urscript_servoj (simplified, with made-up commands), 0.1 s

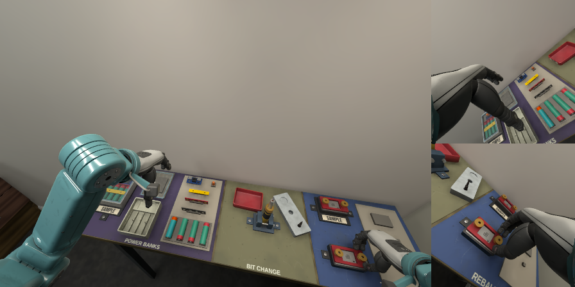R joints -20 38 8 124 28 -61 16, 359 -359 841, 0 0 -100, 100 2 0, 29, tips 15 25 124, 24 69 125, 7 69 125. L joints 21 28 -16 144 20 -113 35, 386 214 1002, -1 0 -100, -100 0 1, 96, tips 15 12 123, 21 -106 124, 4 -106 125. Torso joints 351. Base. Camera 135 15 1412, 72 13 -69, 18 -98 0
right: servoj([-0.3426, 0.6662, 0.1389, 2.1647, 0.4967, -1.0585, 0.2751])
right: rq_move(177)
right: set_thumb([0.015, 0.025, 0.124])
right: set_index([0.024, 0.069, 0.125])
right: set_middle([0.007, 0.069, 0.125])
left: servoj([0.3649, 0.4812, -0.2879, 2.5081, 0.3491, -1.9720, 0.6052])
left: rq_move(0)
left: set_thumb([0.015, 0.012, 0.123])
left: set_index([0.021, -0.106, 0.124])
left: set_middle([0.004, -0.106, 0.125])
set_torso([0.351])
set_base([0.000, 0.000, 0.0000])

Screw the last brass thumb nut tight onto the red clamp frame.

right: servoj([-0.3493, 0.6619, 0.1354, 2.1713, 0.4898, -1.0567, 0.2757])
set_base([0.000, 0.000, -0.0001])
